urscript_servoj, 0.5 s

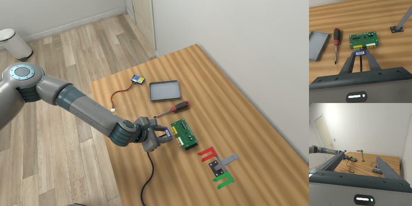R joints 33 12 2 136 -103 83 9, 522 -50 417, 38 92 -7, 88 -38 -28, 128. L joints 15 84 -38 104 39 -52 -107, 551 680 59, 51 35 -79, 56 -83 -1, 45. Torso joints 732. Camera 592 432 748, -16 50 -85, 98 18 -8
servoj([0.5793, 0.2074, 0.0287, 2.3818, -1.8028, 1.4481, 0.1633]) # right
rq_move(0) # right
servoj([0.2640, 1.4634, -0.6670, 1.8232, 0.6732, -0.9068, -1.8621]) # left
rq_move(166) # left
set_torso([0.732])

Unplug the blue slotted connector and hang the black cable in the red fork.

servoj([0.5796, 0.2071, 0.0280, 2.3812, -1.8037, 1.4483, 0.1633]) # right
servoj([0.1573, 1.4372, -0.6556, 2.0498, -0.0060, -1.0789, -1.3908]) # left
rq_move(186) # left
